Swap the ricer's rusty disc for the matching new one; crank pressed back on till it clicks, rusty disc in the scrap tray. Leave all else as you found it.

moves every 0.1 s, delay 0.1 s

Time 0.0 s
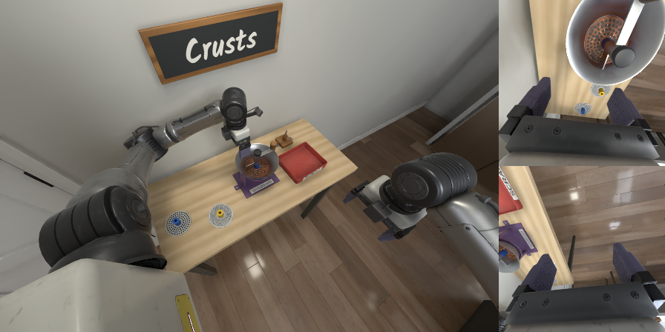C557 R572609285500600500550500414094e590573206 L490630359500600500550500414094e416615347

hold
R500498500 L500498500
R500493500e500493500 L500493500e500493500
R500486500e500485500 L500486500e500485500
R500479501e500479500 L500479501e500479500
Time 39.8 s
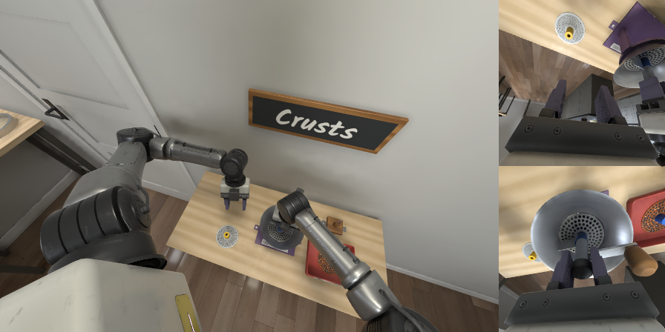C556 R532667298500600501594500465029e566601226 L487650308499590456600500497049e407605343

R500497499
hold
hold
R500497499499500500524
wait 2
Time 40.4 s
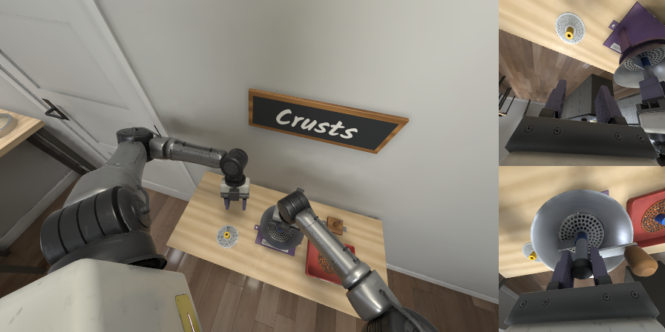C556 R532667298500600500594500465029e566601226 L487649308499590456600500497049e407605343

hold
hold
hold
R500500500
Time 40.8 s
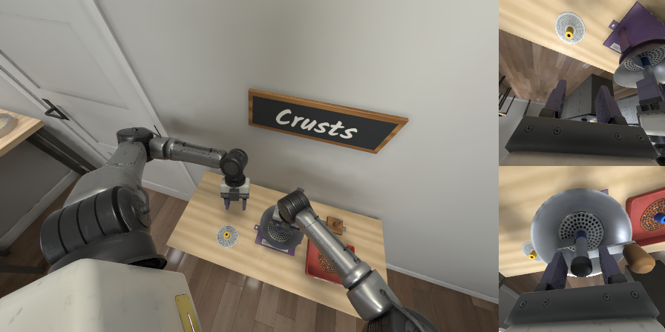C556 R532666298500600500594500465053e566600226 L487650308499590456600500497049e407605343

R500495500
R500487500
R500475500
R500464497e511480499
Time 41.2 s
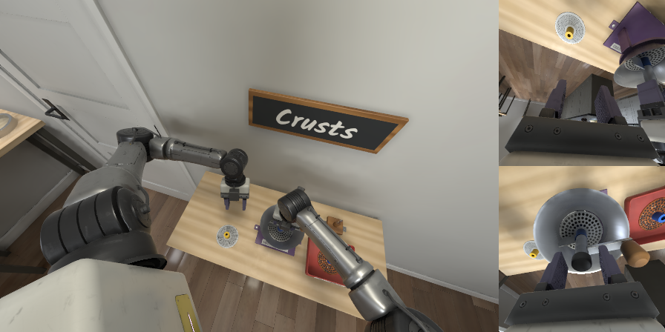C556 R532662298501600500594499465053e567599226 L487650308499590456600500497049e407605343

R496458488e516477494
R493459477e519479488
R490466467e520485483
R489474463e519488481
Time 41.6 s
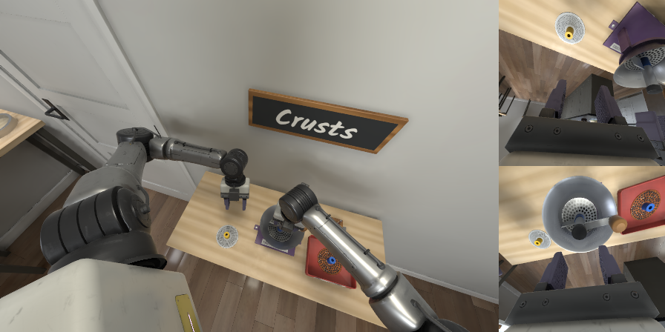C556 R530646291501600500594500465053e573591224 L487650308499590456600500497049e407605343

R489482466
R491486472
R493491481500501501500
R496495488
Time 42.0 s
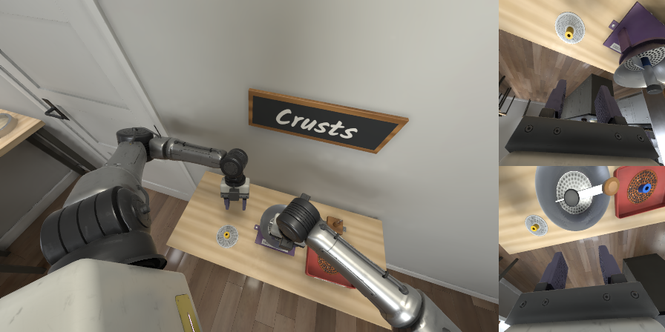C556 R526638278501600500594500465053e579587217 L487650308499590456600500497049e407605343

R498498495
hold
hold
hold
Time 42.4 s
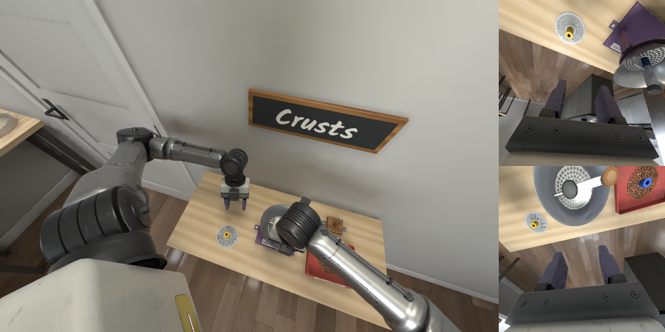C556 R525637276500600500593500464053e580587216 L487650308499590456600500497049e407605343

hold
hold
hold
hold
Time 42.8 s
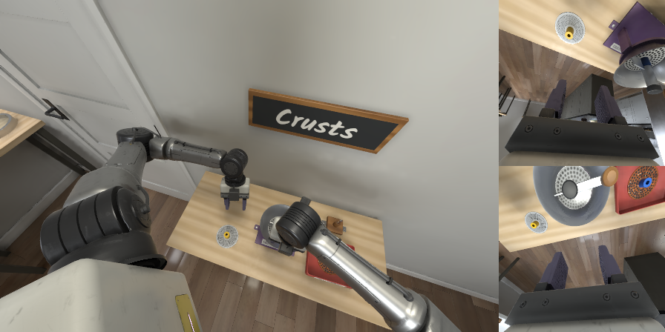C556 R525637276500600500593500465053e580587216 L487650308499590456600500497049e407605343

hold
hold
hold
hold
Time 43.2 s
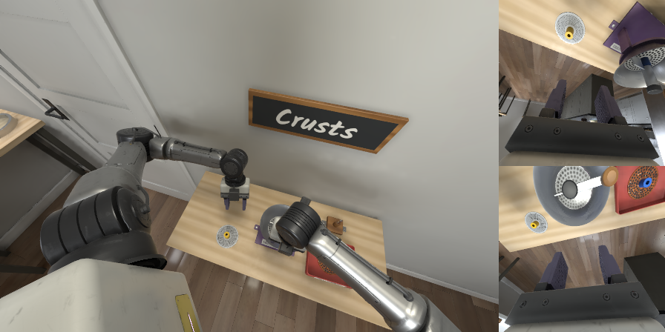C556 R525637276500600500593500465053e580587216 L487650308499590456600500497049e407605343

done
